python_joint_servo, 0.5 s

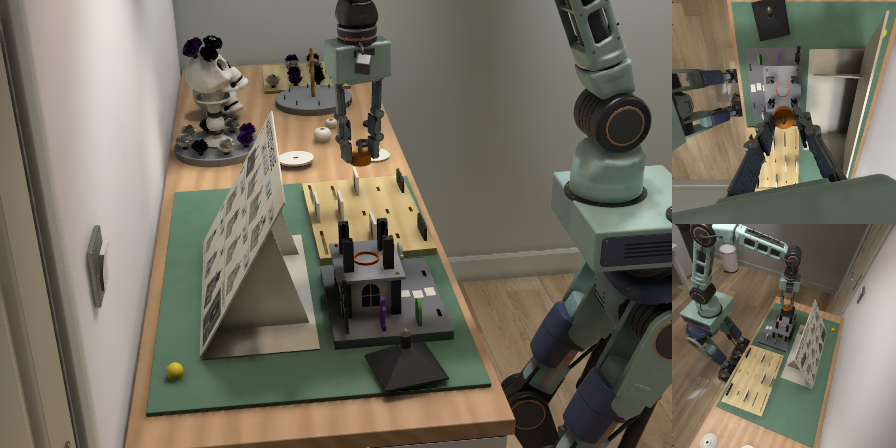R joints -7 15 6 89 -2 77 88, 493 98 309, 0 0 -100, 96 27 0, 35. Torso joints 382. Base. Camera 637 1653 918, -6 -90 -43, -100 8 -4
arm.servo_j([-0.125, 0.258, 0.105, 1.547, -0.030, 1.336, 1.527])
arm.gripper.move(0.035)
torso.move(0.382)
base.move(0.000, 0.000, 0.000)

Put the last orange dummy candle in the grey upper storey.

arm.servo_j([-0.136, 0.353, 0.124, 1.774, -0.052, 1.015, 1.780])
arm.gripper.move(0.029)
